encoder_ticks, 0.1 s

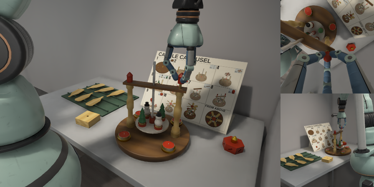R joints 34 11 115 6 48 39, 337 -228 234, 0 0 -100, 23 -97 0, 14, tips 0 -14 146, 13 7 146, -13 8 146. Torso joints 279. Base. Camera -150 -400 399, 77 50 -40, 55 -84 1
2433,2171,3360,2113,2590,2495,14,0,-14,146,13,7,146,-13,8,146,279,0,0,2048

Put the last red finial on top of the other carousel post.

2432,2179,3364,2111,2578,2497,1,0,-4,141,1,1,140,1,0,138,279,0,0,2048
